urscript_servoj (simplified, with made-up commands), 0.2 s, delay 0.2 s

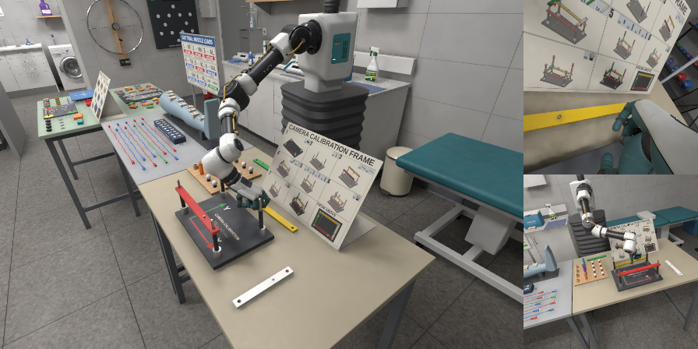R joints -1 58 68 98 -72 -86, 323 -533 849, -1 1 -100, 55 84 0, 21, tips 16 22 106, 17 72 108, 6 43 74, -10 40 66, -22 39 59. Torso joints 449. Base. Camera 1061 -827 1466, -78 35 -52, 43 90 -4
servoj([-0.0239, 1.0114, 1.1848, 1.7168, -1.2512, -1.5093])
rq_move(200)
set_thumb([0.016, 0.022, 0.106])
set_index([0.017, 0.072, 0.108])
set_middle([0.006, 0.043, 0.074])
set_ring([-0.010, 0.040, 0.066])
set_little([-0.022, 0.039, 0.059])
set_torso([0.449])
set_base([0.000, 0.000, 0.0000])

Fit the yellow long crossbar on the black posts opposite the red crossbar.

servoj([-0.0063, 0.9990, 1.1869, 1.6972, -1.3025, -1.5507])
rq_move(199)
set_thumb([0.016, 0.021, 0.106])
set_little([-0.021, 0.039, 0.059])
set_base([0.000, 0.000, 0.0001])
